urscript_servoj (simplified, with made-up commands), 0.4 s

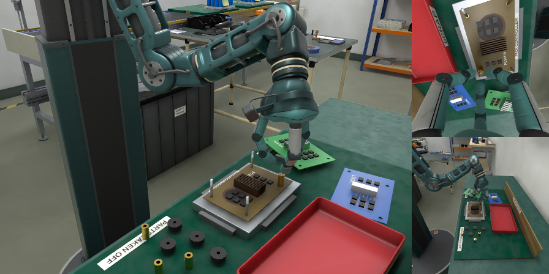R joints -34 17 103 -34 -97 -131, 458 179 96, 0 0 -100, -89 46 0, 22, tips 0 -19 152, 17 10 152, -17 10 152. Torso joints 705. Base. Camera 842 -242 428, -75 49 -46, 55 84 0
servoj([-0.5911, 0.3015, 1.7997, -0.6019, -1.6866, -2.2780])
rq_move(216)
set_thumb([0.000, -0.019, 0.152])
set_index([0.017, 0.010, 0.152])
set_middle([-0.017, 0.010, 0.152])
set_torso([0.705])
set_base([0.000, 0.000, 0.0000])

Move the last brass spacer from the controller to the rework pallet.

servoj([-0.5994, 0.2771, 1.7234, -0.6006, -1.6082, -2.2154])
rq_move(215)
set_thumb([0.000, -0.020, 0.153])
set_base([0.000, 0.000, -0.0001])
